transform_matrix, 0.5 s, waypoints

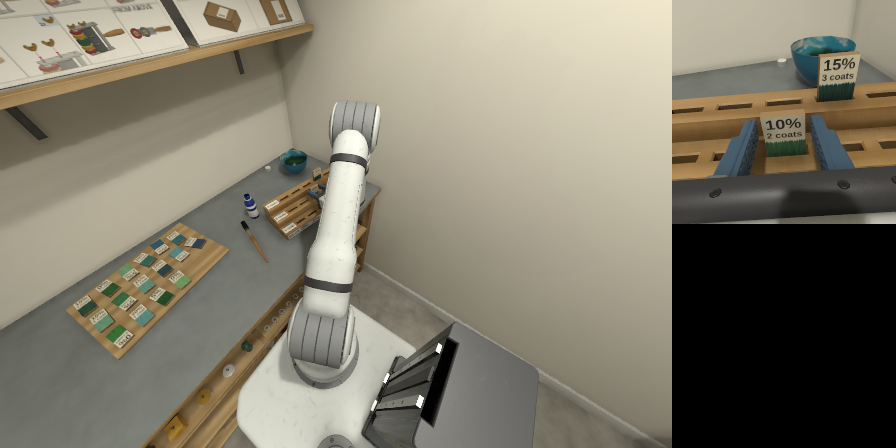R 451 -456 942, 95 -19 -25, -19 -98 0, 49. Base. Camera -32 87 1574, 37 -53 -76, -82 -57 0
matrix: 0.250 -0.195 0.948 0.451 -0.048 -0.981 -0.189 -0.456 0.967 0.002 -0.255 0.942; gripper: 0.049
base: 0.000 0.000 0.000

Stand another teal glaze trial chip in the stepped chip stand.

matrix: 0.250 -0.191 0.949 0.433 -0.053 -0.982 -0.183 -0.451 0.967 -0.004 -0.255 0.958
